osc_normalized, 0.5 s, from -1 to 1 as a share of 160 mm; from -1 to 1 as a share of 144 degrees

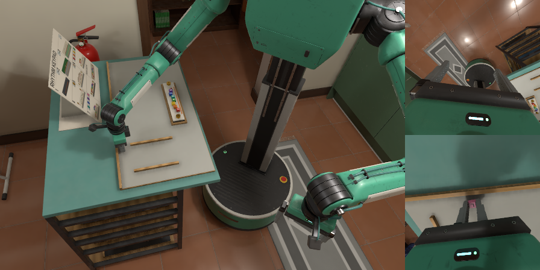R 525 -492 33, -1 1 -100, -67 -74 0, 18. L 630 245 303, 0 1 -100, 0 -100 -1, 110. Base. Camera 1039 115 1063, -57 -26 -78, -48 87 6

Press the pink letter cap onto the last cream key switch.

[-0.112, 0.278, -0.043, 0.000, 0.000, 0.000, 0.72, -0.002, 0.001, 0.001, 0.000, 0.000, 0.000, -1.00, 0.000, 0.000, 0.000]
